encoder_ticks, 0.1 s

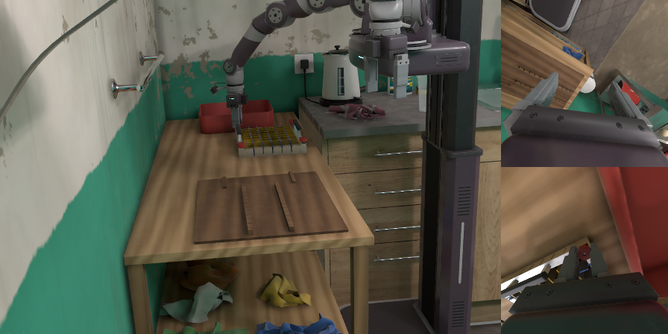R joints 32 85 10 44 0 41 166, 502 -461 51, 0 0 -100, -30 -95 0, 24. L joints 63 -3 38 115 0 30 -42, 186 433 318, -1 0 -100, -35 94 0, 94. Torso joints 916. Base. Camera 567 1740 571, -5 -95 -30, -100 7 -6
2409,3015,2157,2549,2049,2518,3931,24,2762,2011,2483,3357,2045,2392,1570,94,916,0,0,2048

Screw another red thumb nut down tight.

2409,3016,2157,2547,2049,2520,3961,12,2762,2011,2483,3357,2045,2392,1570,94,916,0,0,2048
